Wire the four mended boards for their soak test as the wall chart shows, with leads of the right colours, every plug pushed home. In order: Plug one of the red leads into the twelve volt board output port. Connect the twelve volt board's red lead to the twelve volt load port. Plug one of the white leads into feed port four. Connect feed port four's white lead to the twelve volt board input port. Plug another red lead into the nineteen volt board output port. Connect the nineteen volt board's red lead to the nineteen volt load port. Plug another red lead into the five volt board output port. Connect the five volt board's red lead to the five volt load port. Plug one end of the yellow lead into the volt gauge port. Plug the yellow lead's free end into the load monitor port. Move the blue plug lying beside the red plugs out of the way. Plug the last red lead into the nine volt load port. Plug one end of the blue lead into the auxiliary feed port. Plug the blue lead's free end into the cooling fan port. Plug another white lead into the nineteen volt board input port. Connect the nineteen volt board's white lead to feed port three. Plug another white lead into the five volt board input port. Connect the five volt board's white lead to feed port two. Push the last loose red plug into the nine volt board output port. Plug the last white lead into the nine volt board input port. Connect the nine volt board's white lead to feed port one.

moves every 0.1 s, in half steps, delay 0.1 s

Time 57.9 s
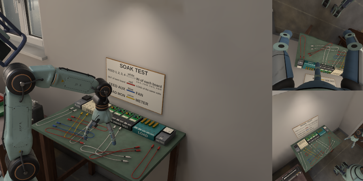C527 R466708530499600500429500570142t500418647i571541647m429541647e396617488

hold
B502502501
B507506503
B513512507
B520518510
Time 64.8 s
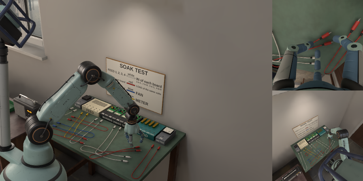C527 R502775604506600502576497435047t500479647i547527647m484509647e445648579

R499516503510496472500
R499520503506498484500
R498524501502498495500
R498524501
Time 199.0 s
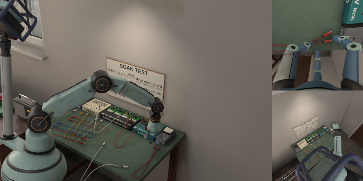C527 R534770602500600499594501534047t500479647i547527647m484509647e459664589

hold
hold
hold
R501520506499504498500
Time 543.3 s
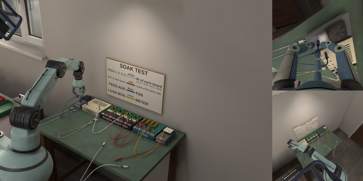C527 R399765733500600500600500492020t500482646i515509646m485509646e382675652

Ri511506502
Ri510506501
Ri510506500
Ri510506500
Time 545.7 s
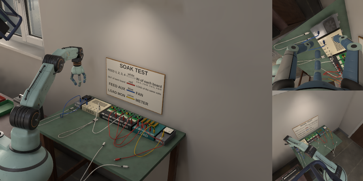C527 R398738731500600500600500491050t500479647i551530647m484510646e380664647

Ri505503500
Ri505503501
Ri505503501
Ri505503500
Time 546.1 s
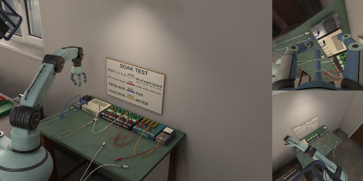C527 R398738732500600500600500491056t500479647i559534648m484510646e380664647

Ri505503500
Ri506503499
Ri505503499
Ri505503499
Ri505503499
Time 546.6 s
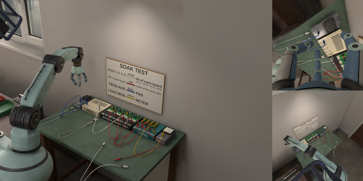C527 R398738732500600500600500491061t500479647i566538647m484510646e380664647

R502500495i505503499
R512504471499498503500i504502499
R523510442497498503500
R531514421496498502500
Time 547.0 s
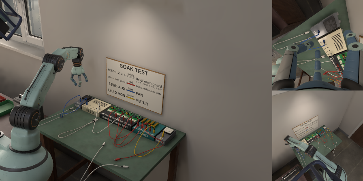C527 R399738729499600500600501492066t500479647i572542646m484510646e381662645

R536514411494498502500
R538514405494500502500
R536516406494502502500
R537516408495502504500
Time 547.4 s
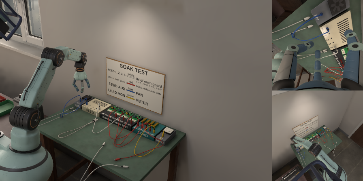C527 R407741710498600497600502492067t500479647i573542646m484510646e385648634

R537516408495502504500
R537518408493504503500
R534524411
R530544422494502502500
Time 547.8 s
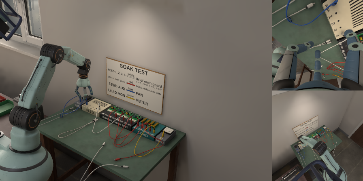C527 R414745689495600494599505490067t500479647i573542646m484510646e388640624

R525564437493500503500
R520584461494498502500
R517590479496496502500
R528566479
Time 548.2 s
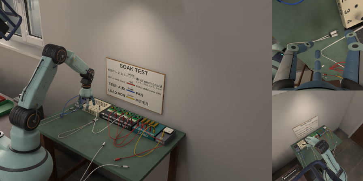C527 R420758675492599491599507490067t500479647i573542646m484510646e392641622

R539538474
R528516479500500500500
hold
hold
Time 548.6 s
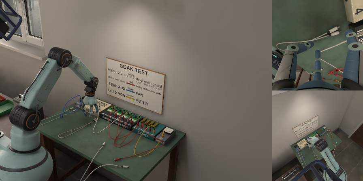C527 R426769671492599490599507491067t500479647i573542646m484510646e398646625

hold
R500524500499500498500
R502546499
R500548500
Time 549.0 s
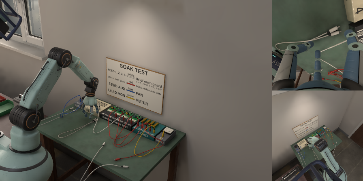C527 R426770671493599489599507491067t500479647i573542646m484510646e398647626

R500536500
R499526498
R499516498
R499508498
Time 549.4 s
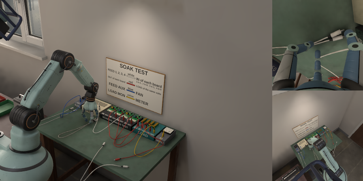C527 R426779671493599489599506491067t500479647i573542646m484510646e400652629

R498502501
R489500505
R478500509
R472500510
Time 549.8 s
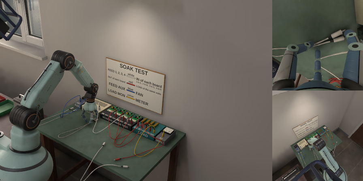C527 R425780671493599489599506491067t500479647i573542646m484510646e400652630

R472500510
R483500505
R496500500
R510500489
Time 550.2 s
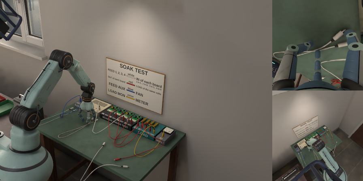C527 R420780673493599489599506491067t500479647i573542646m484510646e397651631

R519500483
R513500486
R504500489
R494500485
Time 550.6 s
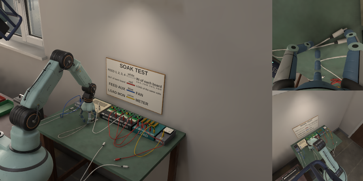C527 R422780670493599489599506491067t500479647i573542646m484510646e399651629

R484500478
R479500476
R479500481
R480500489
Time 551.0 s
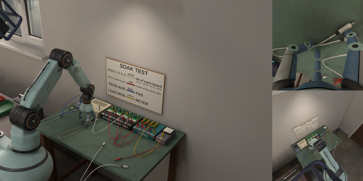C527 R419780666493599489599506491067t500479647i573542646m484510646e398649628

R481500495
R475500507
R467500514
R464500518
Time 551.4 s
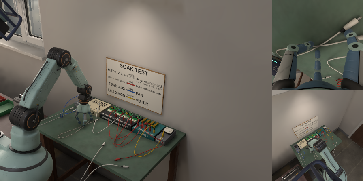C527 R415780665493599489599506491067t500479647i573542646m484510646e395647627

R462500518
R464500518
R467500514
R482500508
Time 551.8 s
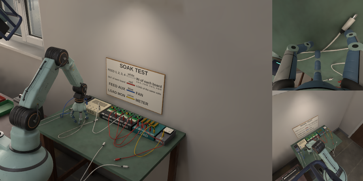C527 R406780669493599489599506491067t500479647i573542646m484510646e391647630

R494498502
R506484498
R510468493
R523450492
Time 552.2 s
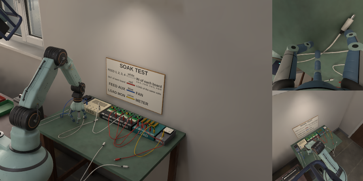C527 R404779670493599489599506491067t500479647i573542646m484510646e390646629

R532442493
R524460496
hold
R501500502
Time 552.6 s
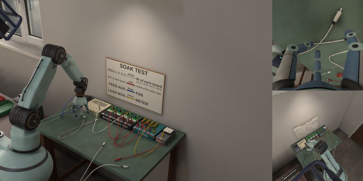C527 R410768668493599489599506491067t500479647i573542646m484510646e390641623

hold
Ri497499500
Ri492496503
Ri492496503
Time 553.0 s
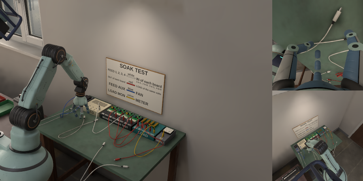C527 R410768668493599489599506491066t500479647i572541646m484510646e390641623

Ri492495502
hold
Ri495497500
Ri495497500
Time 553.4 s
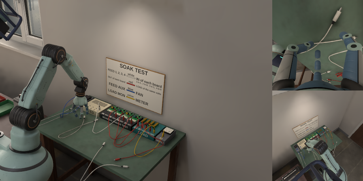C527 R410768668493599489599506491059t500479647i562536649m484510646e390641623

Ri495497500
Ri495497500
Ri495497500
Ri495497499
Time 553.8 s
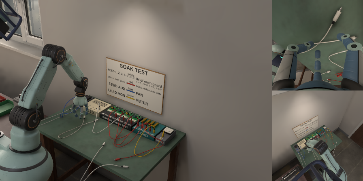C527 R410768668493599489599506491054t500479647i556533648m484510646e390641623

Ri495497499
Ri495497499
R503502503500502500500i496498499
R520506522505512496500
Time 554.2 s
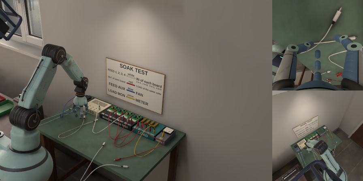C527 R410768668493599489599506491049t500479647i550529648m484510646e390641623

R541510539511522491500
R556514544514526487500
R561516537513526490500
R562514513508516494500
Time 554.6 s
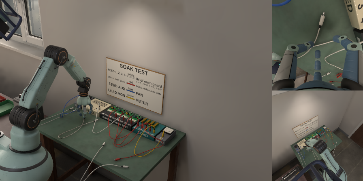C527 R418771675497600496597502478047t500479647i547528647m484510646e393644626

R560512492
R536504489
hold
hold
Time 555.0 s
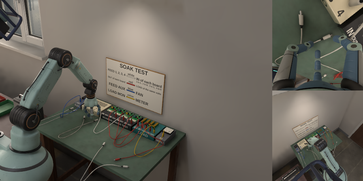C527 R429773676499600500596500471047t500479647i547528647m484510646e398647626

hold
R500520500500506500500
R499538498498510501500
R499536498498508501500
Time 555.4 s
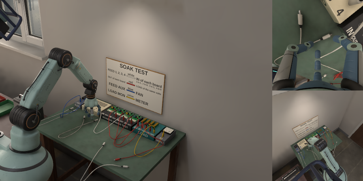C527 R429775676500600500595500469047t500479647i547528647m484510646e398648626

R500526500
R501516502
R501510502
R503508501
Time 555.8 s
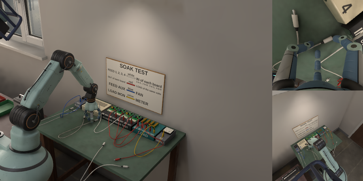C527 R429781676499600499594500466047t500479647i547528647m484510646e400652629

R503510503
Ri499499500
hold
hold
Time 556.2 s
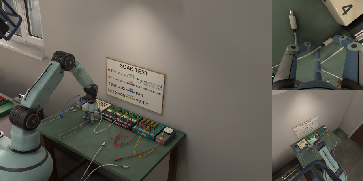C527 R430782676500600499594500466047t500479647i548528647m484510646e401653630

hold
Rt500510501m506496501
Rt500511500
Rt500512499m507495500
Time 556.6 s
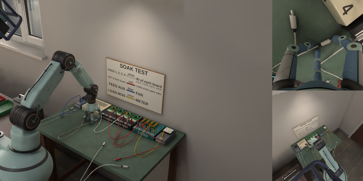C527 R430782676499600499594500466045t500481647i547527647m485509647e401653630

Rt500507498m507496498
hold
hold
hold
